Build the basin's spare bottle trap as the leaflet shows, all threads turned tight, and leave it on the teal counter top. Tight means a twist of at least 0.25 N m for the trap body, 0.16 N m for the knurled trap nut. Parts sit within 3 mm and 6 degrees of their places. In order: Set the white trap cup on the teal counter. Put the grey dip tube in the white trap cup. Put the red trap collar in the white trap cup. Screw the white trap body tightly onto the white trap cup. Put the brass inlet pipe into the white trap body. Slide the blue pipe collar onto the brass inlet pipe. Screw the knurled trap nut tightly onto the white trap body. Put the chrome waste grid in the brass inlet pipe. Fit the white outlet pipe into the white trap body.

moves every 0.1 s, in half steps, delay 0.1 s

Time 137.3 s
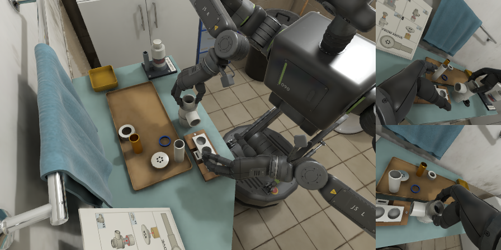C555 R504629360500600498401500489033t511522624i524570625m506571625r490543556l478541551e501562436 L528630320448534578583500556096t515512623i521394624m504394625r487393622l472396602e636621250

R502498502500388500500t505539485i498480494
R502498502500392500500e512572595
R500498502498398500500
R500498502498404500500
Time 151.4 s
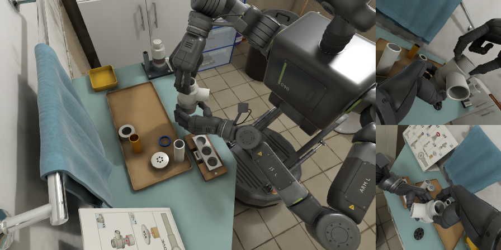C555 R503610361502600498444500417032t509523623i525569625m505571625r490543556l478541551e503576459 L504634360460519590591500541053t515485624i521418625m504417625r488424622l473422609e595642269

R504496501500544500500
R504496499502542500500
R502498498502542500500
R502498498502542500500e503462464
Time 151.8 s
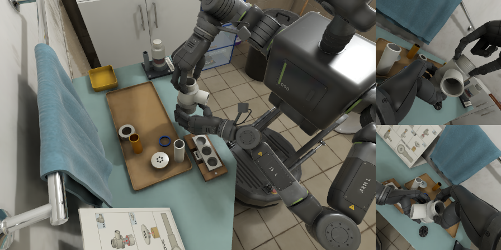C555 R503610361501600498422499437032t507523623i525569625m506571625r490543556l478541551e503570454 L504633360460519590591500541053t515485624i521418625m504417625r488424622l473422609e595642269

R502498500500544500500
R504496501500538500500t515538486m500479491
R504496501500528500500
R502496500502520500500
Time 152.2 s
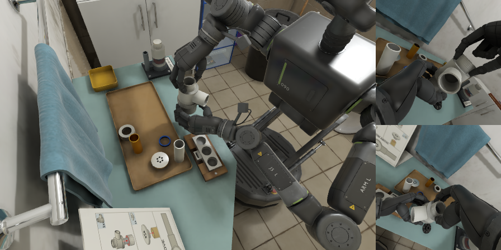C555 R503610360500600497408499460031t503523622i526567625m506572625r490543556l478541551e503564448 L504633360461519590592500540053t515485624i521418625m504417625r488424622l473422609e595642269

R502498500502516498500t518538486
R504498501502516498500
R502496500500498500500t520538485 L502498500500500500500t506460488
hold
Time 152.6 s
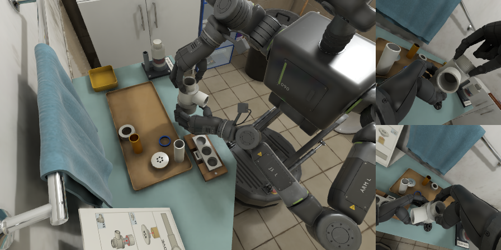C555 R503610360500600498405499470031t503523622i526567625m508572625r490543556l478541551e503562445 L504634360461520590592500540053t514485624i521418625m504417625r488424622l473422609e595642268

R502496500t521539485
hold
hold
R502496500500488500500 L504496499t504467492i499521497m500513498
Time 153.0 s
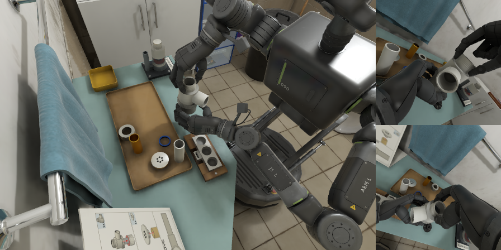C555 R503610360500600498406499466032t505523623i526568625m508571625r490543556l478541551e503563446 L504634360462520590592500539053t515485624i522418625m504417625r488425622l473422609e595641268

R502496500500474502500t521539485i495482494m497479491 L505496497t501487498i499508499m500505499
R502496500500478502500 Lt500501500i500499500m500499500
L502496498i500499500m500499500r500498500l500498500
R502496500500500500500i496480493m499481492 L503496496t500502500i500498500m500499500r500497500l500497500
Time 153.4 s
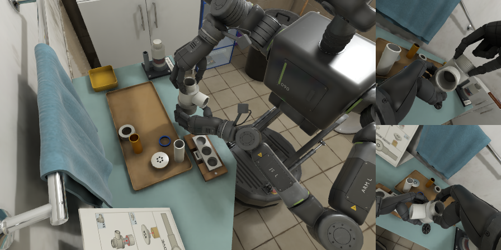C555 R503610360499600497411498455033t513521624i525569625m506570625r490543556l478541551e503566449 L504633360462520590592500539055t514486624i521417625m504415625r488424622l473422609e595641268

Rt501540484i497478493m500485493 L505496497t500503500i500497500m500498500r500496500l500496500
Rt495539485m500486494 L505496495t500506500i500495500m500495500r500494500l500494500
Rt492539485 L507496491t500512500i500490500m500490500r500487500l500488499
L514492474t501515500i500486500m500486500r500483500l500485497
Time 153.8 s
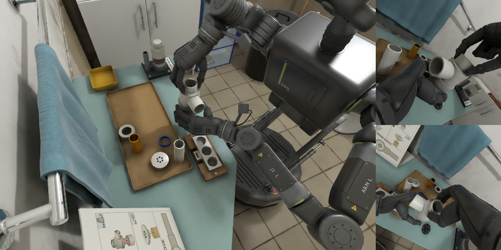C555 R503610360500600497411498454032t525522624i523571625m505567624r490543556l478541551e503566449 L504633359461520590592500540061t515489624i521413625m504413626r488420622l473418609e595641268

R504500499500498500500t494539484 L523488453i500490500m500490500r500486500
R504508499500486500500 L536482424i500497500m500496500l500495498
R504518499500472500500t498538485i498478493m501483493 L547480402500498500500t500501500i500503500m500502500e586442436
R504532501500452500500 L558484393494492497500
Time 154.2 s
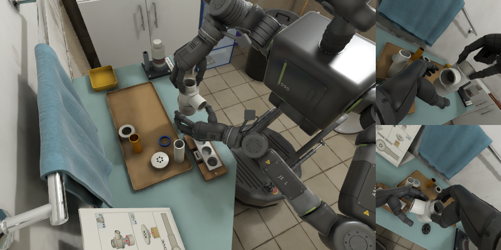C555 R503611360500600498412499452033t515523624i523571625m504570625r490543556l478541551e503567450 L508632351461520590592500540088t515504624i521401626m504400626r487403622l473404606e602638262

R504542501500438500500i498478493m501481492e497556548 L566490399489482494500
R504554503500426500500e498568552 L570498407485478492500
R502556502500422500500e501564547 L570500413483478491500
R502552502498428500500e503556537 L557500430487482494500
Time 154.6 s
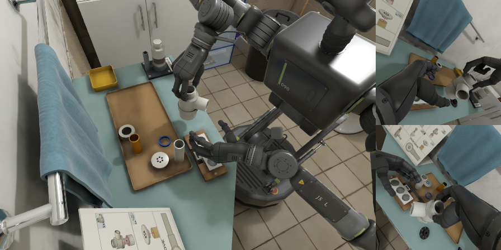C555 R504619360501600498436499423033t510523624i525570625m505571625r490543556l478541551e502577458 L520630331453526584587500549085t515503624i521404626m504403626r487403622l472403606e623628252

R502544500498440500500t505537486i497480494m501480492 L542500448491486495500
R502530500498458502500 L522500473494492497500
R502520502500474502500
R502514502
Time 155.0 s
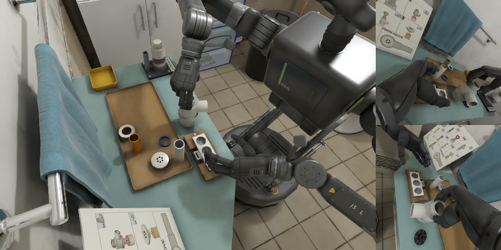C555 R504628360502600498472499404032t508523624i525569625m506571625r490543556l478541551e502586463 L528631320446534577582500557085t515503624i521404626m504403626r487403622l472403606e636622250

R502512500500496500500
hold
R502500500
Rt509538486i496482494
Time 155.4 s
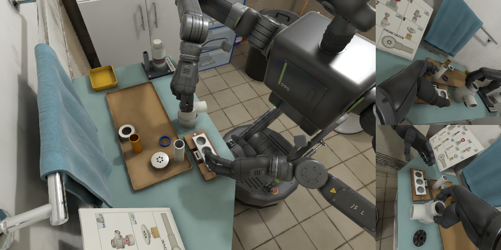C555 R504631361501600498478498403032t507523623i525569625m506571625r490543556l478541551e502587463 L528631320446534577582500557085t515503624i521404626m504403626r487403622l472403606e636622250

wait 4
Rt510538486
L500496502
hold
hold
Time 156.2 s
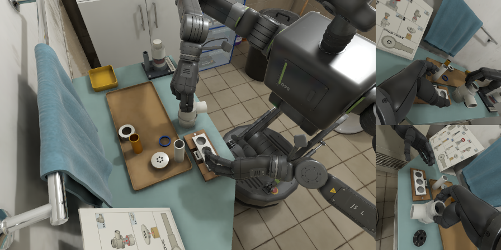C555 R504631360501600498478498403032t507523624i525569625m506571625r490543556l478541551e502587463 L528631320446534577582500557085t515503624i521404626m504403626r487403622l472403606e636622250

L502498500
hold
Rt505520495i498490497m499489496
Rt499500500i500499500m500499500
Rt500499500i500501500m500501500
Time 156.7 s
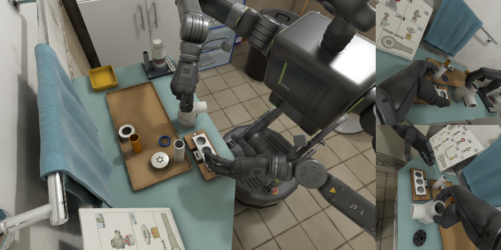C555 R504631361501600498478498403033t508522624i525569625m506571625r490543556l478541551e502587463 L528631320446534577582500557085t515503624i521404626m504403626r487403622l472403606e636622250

R502496502t500499500i500502500m501502500
Rt501499500i500502500m500502500
Rt501498500i500503500m500502500
R502482500t503492500i499508500m500508500r500498504l500499502
